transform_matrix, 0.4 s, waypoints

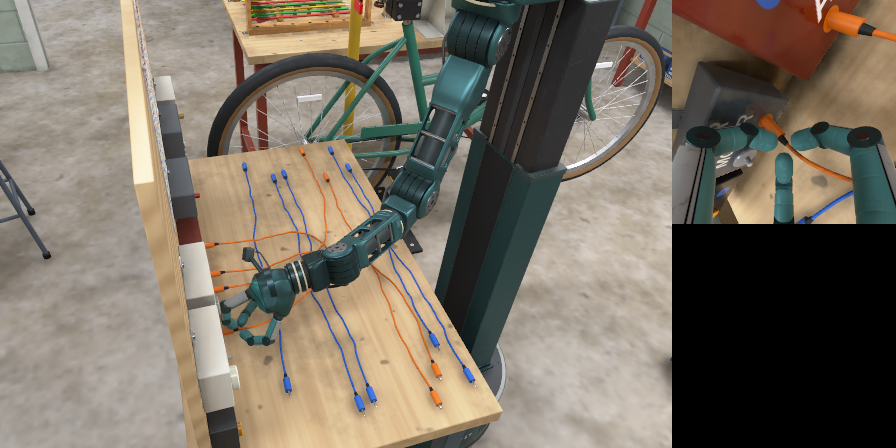R 662 184 65, 66 -7 -75, -74 7 -66, 17, tips 0 -16 136, 15 8 136, -15 8 136. Base. Camera 796 858 938, -33 -67 -66, -91 41 5
matrix: -0.101 -0.744 0.661 0.662 -0.995 0.073 -0.070 0.184 0.004 -0.665 -0.747 0.065; gripper: 0.017; thumb: 0.000 -0.016 0.136; index: 0.015 0.008 0.136; middle: -0.015 0.008 0.136
base: 0.000 0.000 0.000

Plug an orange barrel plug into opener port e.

matrix: 0.292 -0.543 0.788 0.540 -0.956 -0.138 0.259 0.243 -0.032 -0.829 -0.559 0.085; gripper: 0.016; thumb: 0.000 -0.016 0.137; index: 0.014 0.008 0.136; middle: -0.015 0.009 0.136
